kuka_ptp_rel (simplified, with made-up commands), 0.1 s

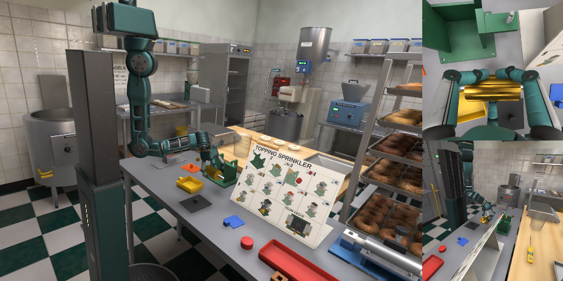R joints 40 -8 115 50 -86 84, 405 -127 110, 41 -12 -90, -56 -82 -15, 38, tips 0 -16 146, 13 8 146, -45 26 153. Torso joints 837. Base. Camera -368 -886 634, 65 69 -32, 74 -67 6

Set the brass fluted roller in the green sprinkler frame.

PTP_REL {A1 -0.50, A2 0.19, A3 0.16, A4 -0.18, A5 0.13, A6 0.59}
GRIP(23.2)
SET_index({index_x 1.0, index_y 0.0, index_z 0.0})
